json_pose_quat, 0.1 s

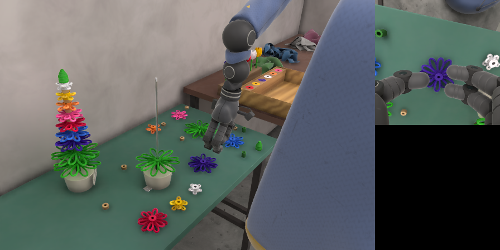R 512 -108 91, 8 9 -99, -35 94 5, 23, tips 0 -24 158, 15 22 160, -15 22 160. Camera -119 553 674, 67 -56 -49, -63 -78 3
{"arm": {"position": [0.512, -0.108, 0.091], "rotation": [0.049, -0.176, 0.983, 0.035], "gripper": 0.023, "thumb": [0.000, -0.024, 0.158], "index": [0.015, 0.022, 0.160], "middle": [-0.015, 0.022, 0.160]}}

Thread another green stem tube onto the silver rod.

{"arm": {"position": [0.512, -0.158, 0.075], "rotation": [0.021, -0.161, 0.987, 0.015], "thumb": [0.000, -0.023, 0.158]}}
